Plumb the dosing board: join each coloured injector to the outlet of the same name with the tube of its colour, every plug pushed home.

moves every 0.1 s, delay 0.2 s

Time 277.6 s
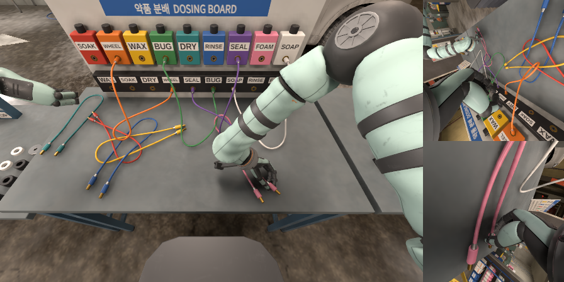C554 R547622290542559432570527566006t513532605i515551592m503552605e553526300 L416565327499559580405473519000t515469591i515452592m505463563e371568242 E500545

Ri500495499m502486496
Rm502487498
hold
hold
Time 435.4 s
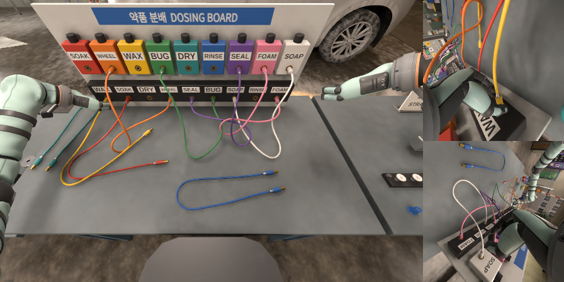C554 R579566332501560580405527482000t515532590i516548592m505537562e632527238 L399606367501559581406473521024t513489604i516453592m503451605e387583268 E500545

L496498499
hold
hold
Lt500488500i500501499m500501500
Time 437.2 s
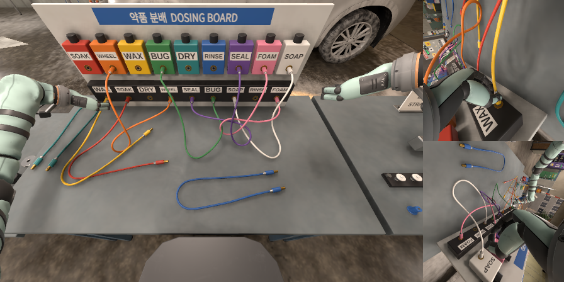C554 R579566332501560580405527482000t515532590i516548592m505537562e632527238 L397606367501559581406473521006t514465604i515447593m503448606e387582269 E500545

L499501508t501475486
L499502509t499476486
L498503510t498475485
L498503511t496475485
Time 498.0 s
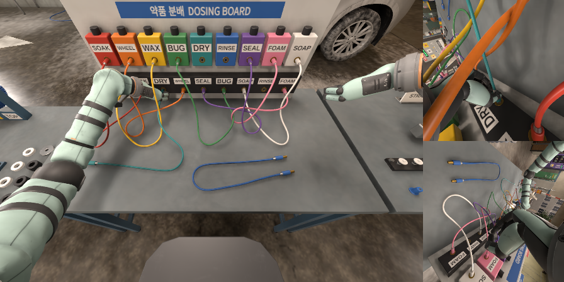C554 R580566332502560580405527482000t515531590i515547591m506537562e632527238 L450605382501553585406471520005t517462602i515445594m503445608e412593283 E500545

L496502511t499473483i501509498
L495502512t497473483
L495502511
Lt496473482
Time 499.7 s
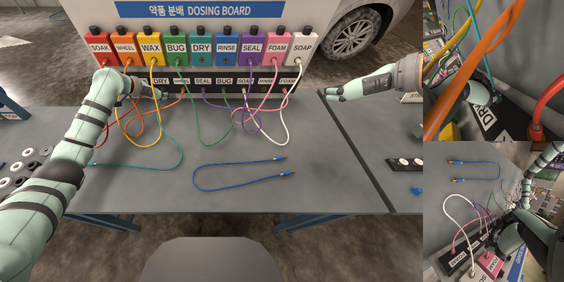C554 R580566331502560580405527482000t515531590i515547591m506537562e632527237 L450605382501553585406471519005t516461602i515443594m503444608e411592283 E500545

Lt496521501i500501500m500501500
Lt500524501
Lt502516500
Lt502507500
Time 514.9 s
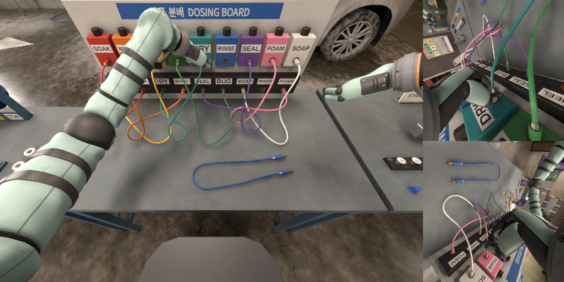C553 R580566332502560580405527482000t515531590i515547591m506537562e632528239 L492575385501560580406473521005t516461602i515443591m503444607e435571302 E500545

L497499497
L498499497
hold
Lt503475484
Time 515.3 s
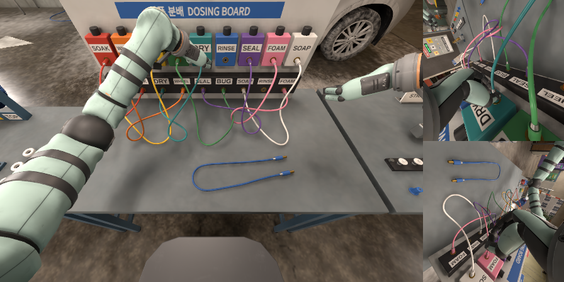C554 R580567332502560580405527482000t515531590i515547591m506537562e632527238 L492575383501560580406473521006t515461602i515443592m503444607e434572300 E500545

hold
Lt501490494i500501500m500501500
Lt499520501
Lt501522501m500501500
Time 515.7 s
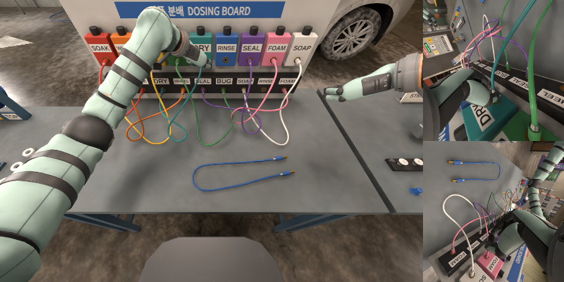C554 R580566331502560580405527482000t515531590i515547591m506537562e632527237 L492575382500560580406473520006t515461602i514443593m503444607e434572300 E500545

L498499498t502523501i500501500
Lt500513500
Lt498505500
Lt498500500
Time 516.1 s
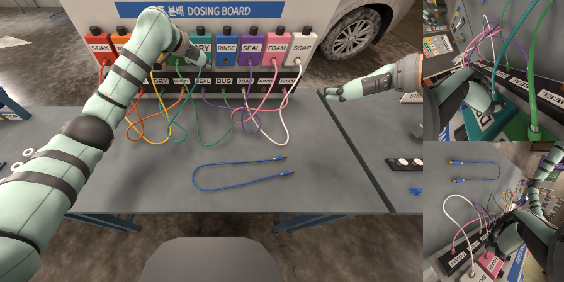C554 R580566331502560580405527482000t515531590i515547591m506537562e632527237 L492575382500560580406473520025t516480603i514442593m502443607e434572300 E500545

Lt498498500
Lt499498500
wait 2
Rt499485511m499497505
Rm499501510
Rt499487509m499503511
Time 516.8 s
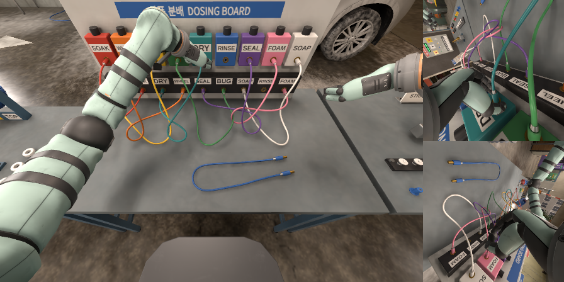C554 R580566331502560580405527482000t515531590i515547591m506537562e632527237 L492575382500560580406473520029t514484603i514442593m502443608e434572300 E500545

Rt499492504m499503510
Rt499495503m500502508
Rt499496502m500501507
Rm500501507
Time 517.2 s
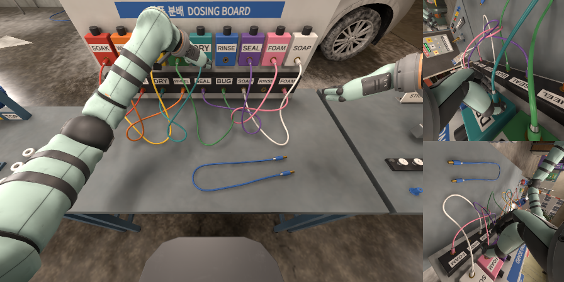C554 R580566331502560580405527482015t513515602i515548591m504538574e632527237 L492575382500560580406473520029t514484603i514442593m502443608e434572300 E500545

Rm500501507
Rm500501507
Rm499501507
Rm500502507
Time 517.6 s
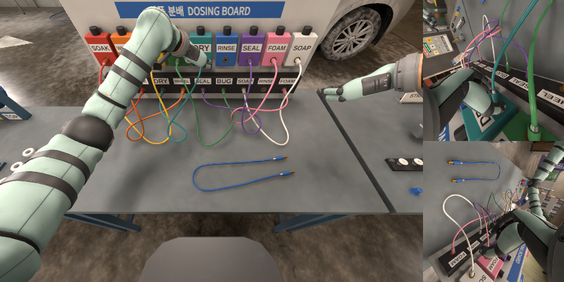C554 R580566331502560580405527482019t512512604i515548591m505538584e632527237 L492575382500560580406473520029t514484603i514442593m502443608e434572300 E500545

Rm500502506
Rm500503506
Rm500503506
R498498499m500504506
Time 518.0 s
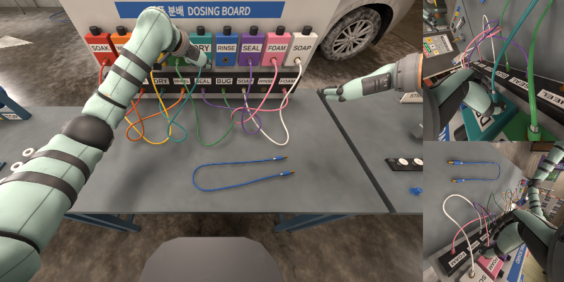C554 R580566331502560580405527482020t512512604i515547591m504540593e632527237 L492575382500560580406473520029t514484603i514442593m502443608e434572300 E500545

R497498499m500504506
Rm500504506
Rm500504505
hold
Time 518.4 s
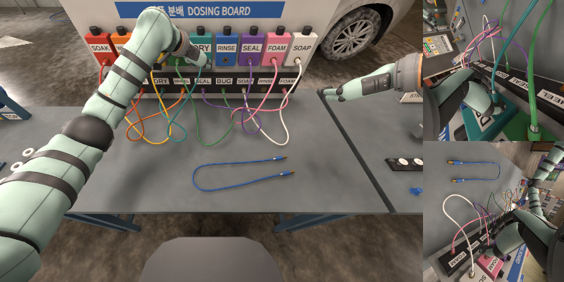C554 R579566331502560580405527482022t512512604i515547591m504545600e632527237 L492575382500560580406473520029t514484603i514442593m502443608e434572300 E500545

hold
R492505495500503500500 L498488493t499512499i500502498m502520478
R486513491500508500500 L498476484t499514495m503521455
R482517490500514499500 L497471469
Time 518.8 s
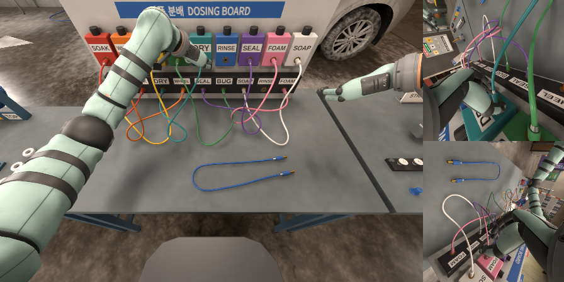C554 R579566331502560580405527482024t512512604i515547591m504549605e632527237 L492575382500560580406473520029t514484603i514442593m502443608e434572300 E500545

R479519492500519499500 L495473456t500503494
R480518504500522500500 L484481453t500497493e474506492
R483518517500523501500 L472489457500500500500t500495493
R481519519500523500500 L461496465t500496495
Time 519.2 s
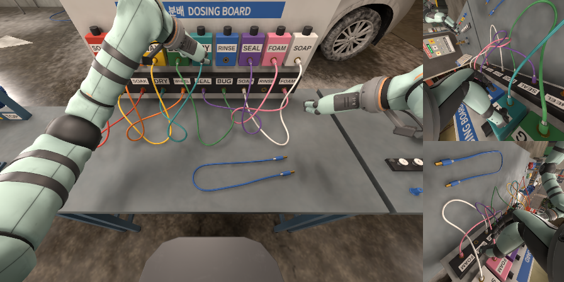C554 R572575328521560577404528505024t512511604i515547591m504549605e632529240 L491563367500559580406473520029t513495597i514444591m505464563e428571299 E500545

R477520515501523500500 L454500470t500495497
R474520508501523500500 L449501473t500495499
R473520500500523500500 L448502475t500495499e461508473
R472520492500523499500 L448502475t500495500e463509470
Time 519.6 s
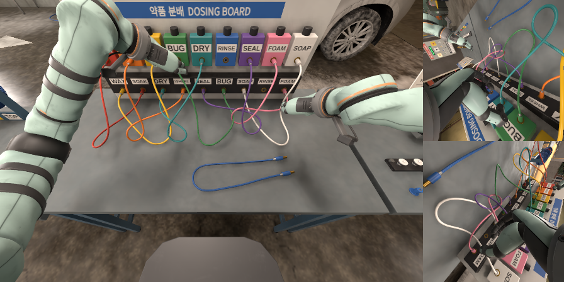C554 R566584335543560567410527533024t512511604i515547591m504549605e628538260 L476562354500559581406473519024t513490591i514444591m505464563e411574292 E500545

R474520486501523499500 L449502476t501496500e464506467
R478522479500523500500 L449502476500499500500t501496500e466505464
R483523474500523500500 L449502476t501495500e470505463
R490525470500523499500 L449502476t500495500e474505462
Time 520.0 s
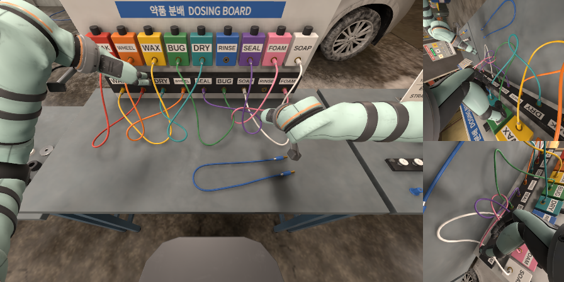C554 R555593332563560549426527562024t512511604i515547591m504549605e615548280 L454563343500559581406473520017t513484590i514444591m505464563e394577278 E500545

R497525469500522499500 L450502476t500495500e477504461
R504524473501519500500 L453502478t500496500e482504464
R509522479501516500500 L458501480t501496500e486504469
R510518489500510500500 L467500484e491502476
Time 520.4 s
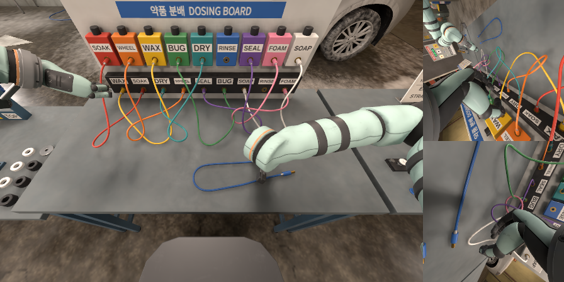C554 R550605319576559526451528583024t512511604i515547591m504549605e601555292 L432565333500559581405474519012t514478590i514444591m505464563e382580261 E500545

R508514497 L476501488t500497500e494501483
R505508499 L488499493e497500491
L497499497t500498500e499500499
Lt500498500e500500501
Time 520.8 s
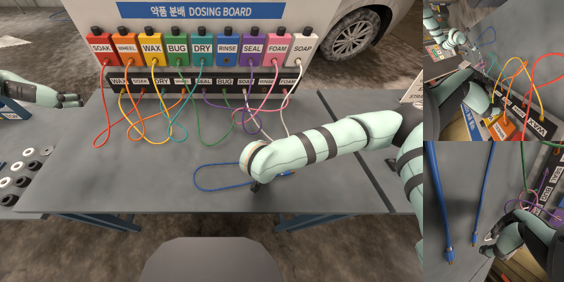C554 R554614314579559514464527589024t512511604i515547591m504549605e598557294 L416566327500559581405474519008t515474591i514444591m505464563e377582250 E500545

Lt500498500
Lt500498500
R501498499
L502498499
L503498499t500498500
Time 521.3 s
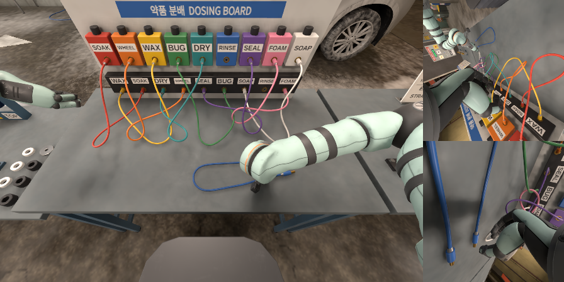C554 R554614314579559514464527589024t512511604i515547591m504549605e598558293 L415566326499559581405473519006t515472591i514444591m505464563e377581249 E500545

hold
Lt500500499i500502500
Lt501493495i502510496m500500498
Lt500499500i501504500m500499500
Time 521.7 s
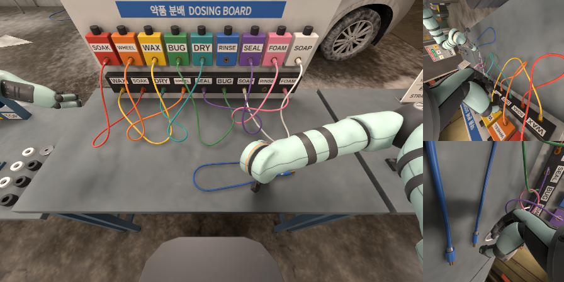C554 R554614314579559514464527589024t512511604i515547591m504549605e598558293 L416566326499559581405473519004t515470591i514444591m505464563e377581249 E500545

Li500504501
Lt500502501i500501501m500500501
Lt501491494i502511494m500500498
R501500499 Lt500500499i500501500m500501500
R503503499 Lt501493497i501507497m500500499
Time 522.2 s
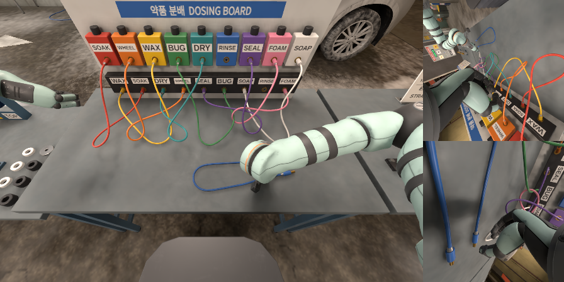C554 R554614314579559514464527589024t512511604i515547591m504549605e598558293 L416566326499559581405473519000t515468590i515451591m505463562e377581249 E500545

R505506500500501501500 Lt499504503i499497503m500500501
R506508500
R507510500500501500500
R507511500500501500500
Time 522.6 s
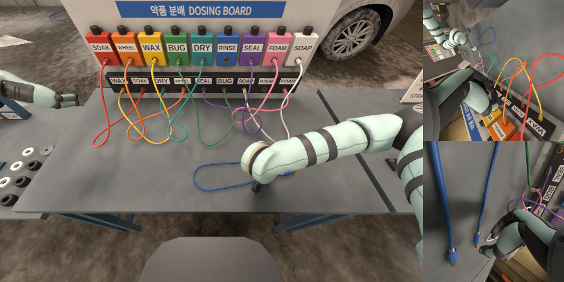C554 R555615314579559514464527589024t512511604i515547591m504549605e599559292 L416566326499559581405473519000t515465588i516455589m505464561e377581249 E500545

R506510500
R505508500500501500500
R504507500
R503505499
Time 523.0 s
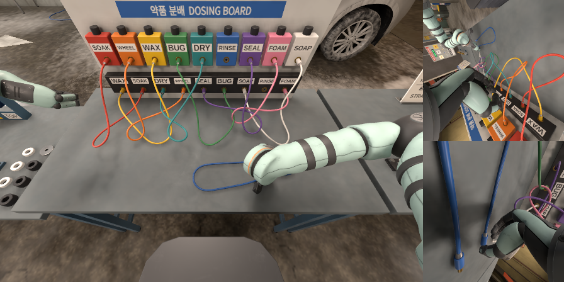C554 R558621315579560512466527590024t512511604i515547591m504549605e601563291 L416566326499559581405473519000t514469591i515453591m505463562e377581249 E500545

R502502499
hold
hold
hold
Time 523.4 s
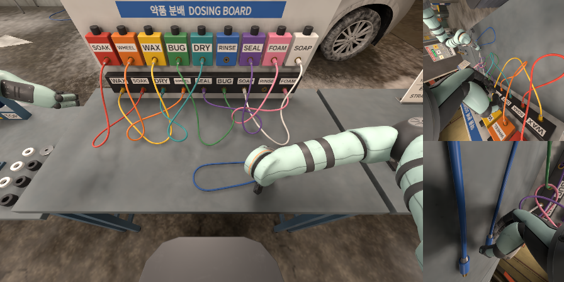C554 R559623315579560512466527590024t512511604i515547591m504549605e602565290 L416566326499559581405473519000t514469591i515453591m505463562e377581249 E500545

hold
R501499499
R502500499
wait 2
Rt500508500 L501498499
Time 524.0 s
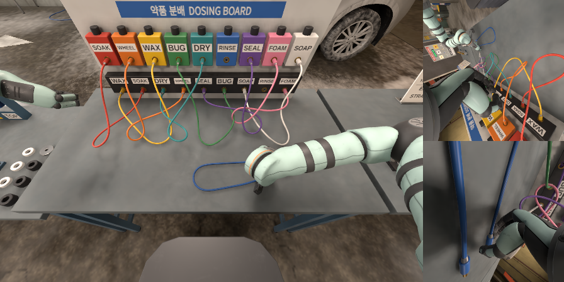C554 R559623315579560512466527590024t512511604i515547591m504549605e602565290 L416566326499559581405473519000t514469591i515453591m505463562e377581249 E500545

Rt500520501
Rt502528496
Rt504529493
Rt506533485
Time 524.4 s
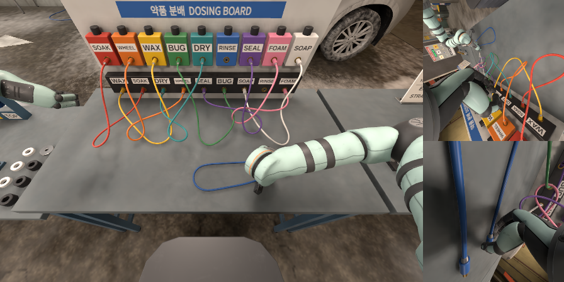C554 R559623315579560512466527590012t512523605i515547591m504549605e602565290 L416566326499559581405473519000t514469591i515453591m505463562e377581249 E500545

Rt506536480
Rt506536477m500496498
Rt506533478i501495499m500492496
Rt506531479m500489495
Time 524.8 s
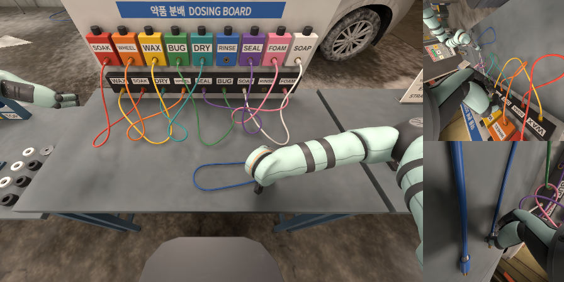C554 R559623315579560512466527590007t513533604i515552592m503553607e602565290 L416566327499559581405473519000t514469591i515453591m505463562e377581250 E500545

Ri501492498
hold
hold
R500490499500496501500
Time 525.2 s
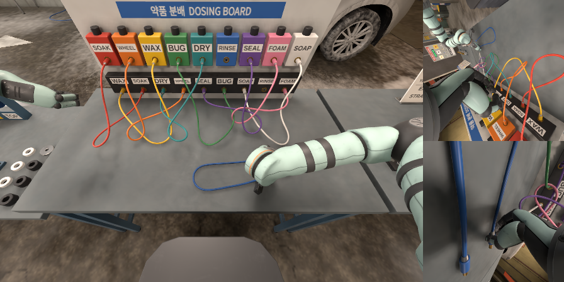C554 R559623315579560512466527590006t513535603i515554593m502553606e602565290 L416566327499559581405473519000t514469591i515453591m505463562e377581250 E500545

R498479501500491501500
R494472512500485501500
R491470523500479501500t499527482m501491496
R493469527499477501500t496527482m501492497
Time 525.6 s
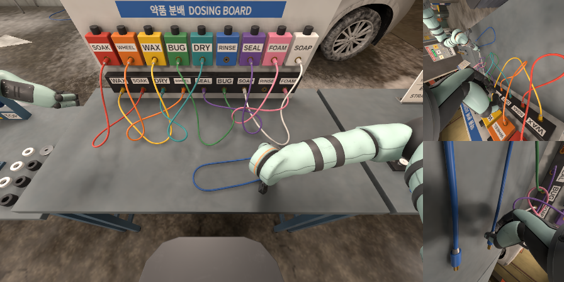C554 R558618316577561519457527586002t519538602i514554592m502552606e604562289 L416566326499559581405473519000t514469591i515453591m505463562e377581249 E500545

R497469526499476501500t494527482m501493497
R504471522500476502500t493527481e526472477
R511473517500476502500m502492497
R516476511499476501500
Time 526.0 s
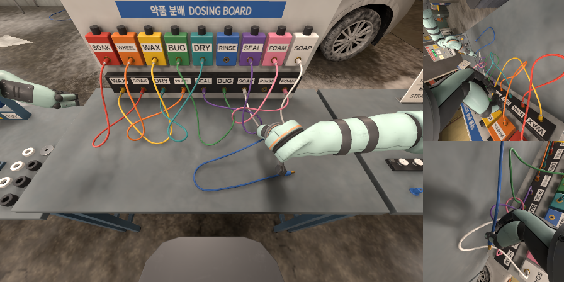C554 R555605329565562543430527566003t517538602i514554593m501553606e612552284 L416566326499559581405473519000t514469591i515453591m505463562e377581249 E500545

R520480504499475501500
R519484497499475501500
R516488493499476501500
R511493498499476501500
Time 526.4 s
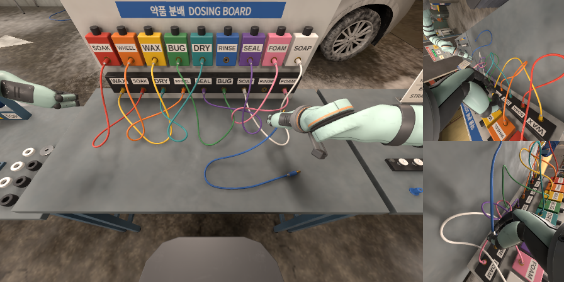C554 R560597333547564561412527540006t511538601i514556594m501557607e624541269 L416566326499559581405473519000t514469591i515453591m505463562e377581249 E500545

R506498507498476501500
R503502519498477501500t510514489
R500505529499479500500
R499503521500487500500
